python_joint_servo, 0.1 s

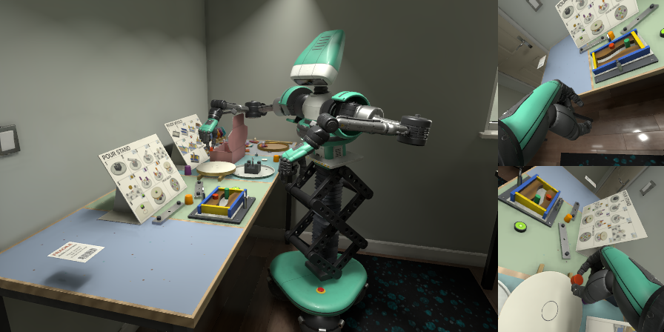R joints 69 65 -55 109 82 -64 0, 534 -218 155, 1 0 -100, 77 63 1, 9, tips 15 29 124, 15 63 125, 7 44 67, -10 42 59, -22 41 54. L joints 113 102 -99 115 95 -60 -7, 446 415 175, 0 -1 -100, -94 34 0, 19, tips 15 -23 124, 15 -71 126, 6 -43 74, -10 -40 66, -21 -39 59. Torso joints 242. Base. Camera 994 1340 546, -38 -88 -29, -92 39 0
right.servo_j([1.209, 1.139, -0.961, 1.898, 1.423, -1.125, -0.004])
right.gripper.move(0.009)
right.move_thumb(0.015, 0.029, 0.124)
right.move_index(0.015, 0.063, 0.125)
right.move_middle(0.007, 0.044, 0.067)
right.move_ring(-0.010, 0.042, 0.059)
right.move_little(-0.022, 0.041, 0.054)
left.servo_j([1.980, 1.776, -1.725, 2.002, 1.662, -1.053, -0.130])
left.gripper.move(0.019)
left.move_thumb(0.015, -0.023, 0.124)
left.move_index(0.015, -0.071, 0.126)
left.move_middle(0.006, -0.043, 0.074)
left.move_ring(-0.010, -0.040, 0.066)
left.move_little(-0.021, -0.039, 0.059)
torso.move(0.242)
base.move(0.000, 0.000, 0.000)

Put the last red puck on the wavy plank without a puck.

right.servo_j([1.258, 0.948, -1.011, 1.863, 1.280, -1.169, 0.139])
right.gripper.move(0.000)
right.move_thumb(0.015, 0.035, 0.123)
right.move_index(0.016, 0.058, 0.124)
left.servo_j([1.981, 1.776, -1.725, 2.002, 1.663, -1.053, -0.131])
left.move_index(0.015, -0.070, 0.126)
left.move_ring(-0.010, -0.040, 0.065)
